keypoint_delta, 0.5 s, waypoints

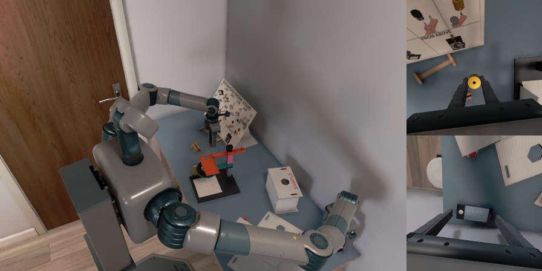R 563 1275 765, 9 99 4, -37 0 93, 128. L 30 1244 1343, 0 100 0, 33 0 -94, 36. Base. Camera 1317, -1 66 75, 100 2 0

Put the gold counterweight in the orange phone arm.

R500500500500500499500500499 L569352397496501509503501490 B500500500
